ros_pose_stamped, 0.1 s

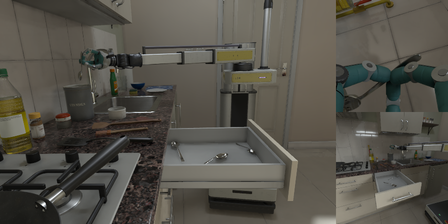R 769 -851 1205, 86 -50 5, -40 -61 69, 1, tips 0 -10 133, 5 2 131, -7 6 133. Camera 1710 -253 1198, -95 -19 -25, -18 98 -4
pose: {position: {x: 0.7695, y: -0.8512, z: 1.2049}, orientation: {x: 0.683, y: 0.081, z: 0.580, w: 0.437}}
gripper: {position: 0.0010}
thumb: {thumb_x: 0.0000, thumb_y: -0.0101, thumb_z: 0.1327}
index: {index_x: 0.0054, index_y: 0.0023, index_z: 0.1308}
middle: {middle_x: -0.0073, middle_y: 0.0061, middle_z: 0.1331}

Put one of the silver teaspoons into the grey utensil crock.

pose: {position: {x: 0.7673, y: -0.8906, z: 1.1983}, orientation: {x: 0.695, y: 0.071, z: 0.560, w: 0.445}}
gripper: {position: 0.0000}
thumb: {thumb_x: 0.0000, thumb_y: -0.0065, thumb_z: 0.1306}
index: {index_x: 0.0027, index_y: 0.0019, index_z: 0.1293}
middle: {middle_x: -0.0030, middle_y: 0.0018, middle_z: 0.1294}
